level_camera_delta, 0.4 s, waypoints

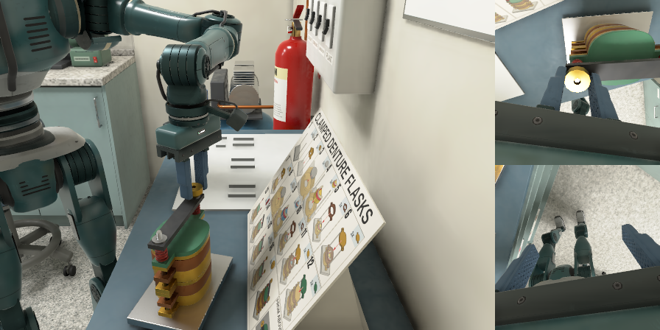R -446 122 487, 0 100 0, -76 0 -65, 110. L -94 330 602, 0 100 0, -54 0 -84, 30. Base. Camera 1347, 0 43 90, 100 0 0

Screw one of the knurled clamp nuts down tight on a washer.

R500500500 L499500501501605499470 B500500500
